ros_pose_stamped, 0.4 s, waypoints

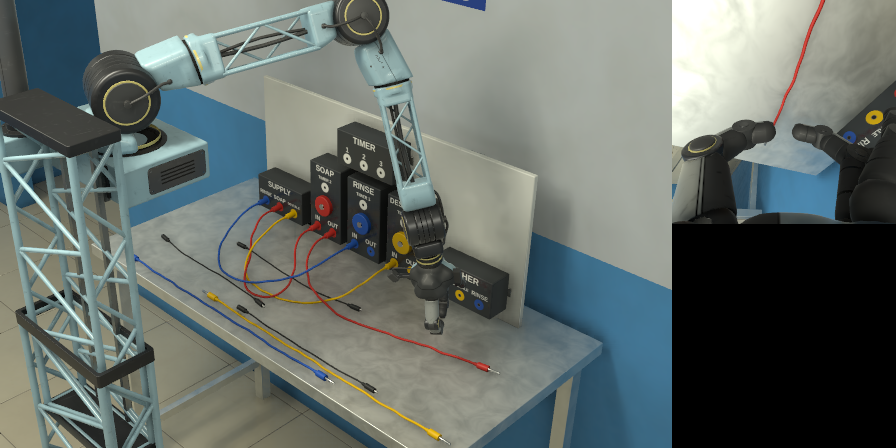R 579 -423 106, 20 -8 -98, 86 49 14, 19, tips 0 -23 158, 30 125 157, 0 20 160, -30 125 157. Camera -898 -1564 1382, 62 62 -48, 71 -71 0
pose: {position: {x: 0.5793, y: -0.4228, z: 0.1062}, orientation: {x: 0.505, y: 0.856, z: 0.019, w: 0.108}}
gripper: {position: 0.0195}
thumb: {thumb_x: 0.0000, thumb_y: -0.0225, thumb_z: 0.1579}
index: {index_x: 0.0303, index_y: 0.1246, index_z: 0.1567}
middle: {middle_x: 0.0000, middle_y: 0.0203, middle_z: 0.1601}
ring: {ring_x: -0.0303, ring_y: 0.1247, ring_z: 0.1569}

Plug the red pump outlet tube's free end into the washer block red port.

pose: {position: {x: 0.6055, y: -0.5159, z: 0.0895}, orientation: {x: 0.653, y: 0.754, z: -0.017, w: 0.070}}
thumb: {thumb_x: 0.0000, thumb_y: -0.0222, thumb_z: 0.1575}
index: {index_x: 0.0303, index_y: 0.1250, index_z: 0.1564}
middle: {middle_x: 0.0000, middle_y: 0.0202, middle_z: 0.1595}
ring: {ring_x: -0.0303, ring_y: 0.1248, ring_z: 0.1568}
